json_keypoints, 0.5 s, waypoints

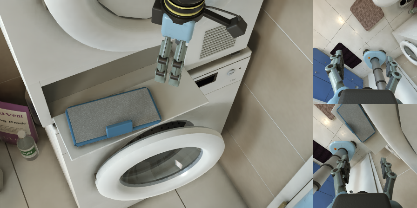R 314 -420 235, 2 -3 -100, 3 -100 3, 81. L 615 241 180, 0 0 -100, 0 -100 0, 104. Camera 230 59 825, 12 -53 -84, -95 -30 5
{"right": {"points": [310.8, -416.0, 355.1, 312.2, -368.9, 233.6, 315.2, -470.1, 236.7]}, "left": {"points": [615.3, 240.7, 300.2, 615.1, 178.8, 180.1, 615.2, 302.8, 180.2]}}

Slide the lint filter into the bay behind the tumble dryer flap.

{"right": {"points": [273.9, -358.9, 316.5, 290.1, -351.1, 194.6, 298.9, -405.6, 205.2]}, "left": {"points": [614.6, 241.0, 300.8, 614.5, 179.1, 180.7, 614.5, 303.1, 180.8]}}
